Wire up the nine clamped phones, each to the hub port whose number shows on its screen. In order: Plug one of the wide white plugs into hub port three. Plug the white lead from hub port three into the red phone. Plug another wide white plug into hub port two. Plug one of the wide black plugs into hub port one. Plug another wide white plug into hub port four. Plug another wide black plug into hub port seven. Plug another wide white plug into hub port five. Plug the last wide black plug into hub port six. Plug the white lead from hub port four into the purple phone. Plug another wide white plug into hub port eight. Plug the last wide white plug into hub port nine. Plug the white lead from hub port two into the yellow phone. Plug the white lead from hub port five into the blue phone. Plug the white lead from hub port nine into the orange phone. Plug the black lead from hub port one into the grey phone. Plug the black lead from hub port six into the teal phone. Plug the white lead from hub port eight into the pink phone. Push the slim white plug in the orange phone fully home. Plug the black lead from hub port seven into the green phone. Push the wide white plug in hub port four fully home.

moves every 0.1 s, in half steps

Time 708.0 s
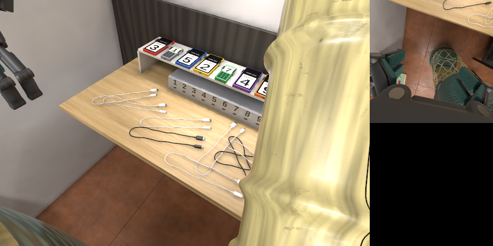C546 R422562331499600501584501446112e542495329

R533498508499510498500 B500500522
R533500508499510498500 B500500521
R532500511500508500500 B500500521
R532500509500508500500 B500500520
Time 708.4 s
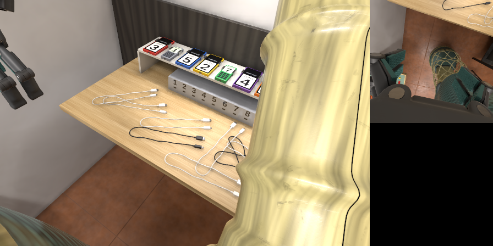C546 R422562331500600500584501445112e542495333

R529500508500508500500 B500500518
R528500506500508500500 B500500516
R526498506500508500500 B500500515
R525498507500506500500 B500500513
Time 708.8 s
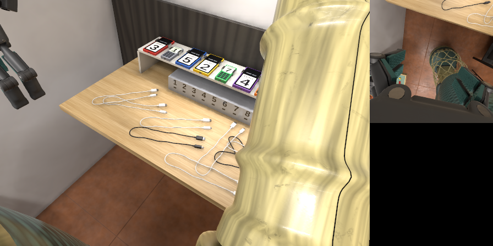C546 R423562331499600500583501444112e543495335

R522500506499506498500 B500500512
R519500505499506498500 B500500510
R517500504500504500500 B500500508
R514500503500504500500 B500500506
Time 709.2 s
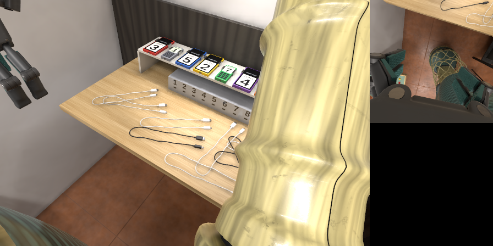C546 R424562331500600500583500443112e544496337

R512500502500504500500 B500500504
R510500503
R507500501500502500500
R506500500
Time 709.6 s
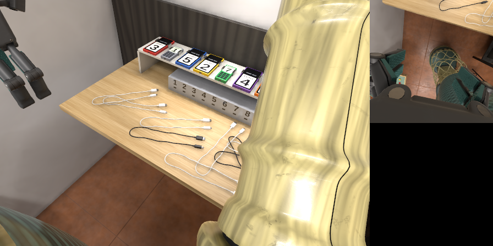C546 R426562332500600500582500442112e546496337

hold
R500500500
hold
hold
R507506517500504500460
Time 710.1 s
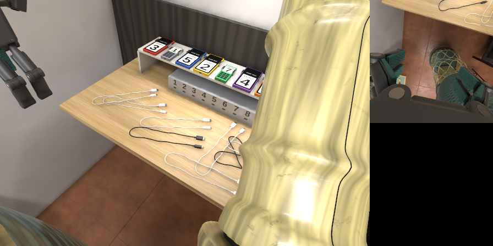C546 R426563332500600500581500442112e546496337

R514514540500508500460
R524526568500512500460
R532534593500516500460
R535538607500518500461
